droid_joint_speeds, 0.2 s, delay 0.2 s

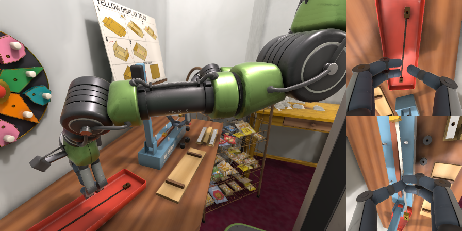R joints -39 -1 90 -42 -47 -126, 504 27 106, 29 3 -96, -96 -5 -29, 0, tips 0 -6 128, 12 6 130, -12 6 130. L joints 25 15 70 36 -57 121, 589 389 78, 7 -2 -100, 93 -35 7, 9, tips 0 14 129, 12 -13 131, -12 -13 131. Torso joints 826. Base. Camera 296 620 382, 31 -88 -35, -94 -34 2

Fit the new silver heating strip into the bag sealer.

[0.02, 0.06, -0.26, -0.21, 0.14, 0.24, 1.00, 0.000, 0.000, 0.000, 0.000, 0.000, 0.000, 0.000, 0.000, 0.000, 0.00, -0.01, 0.02, 0.00, 0.00, 0.00, 0.93, 0.000, 0.000, 0.000, 0.000, 0.000, 0.000, 0.000, 0.000, 0.000, 0.000, 0.000, 0.000, 0.00]
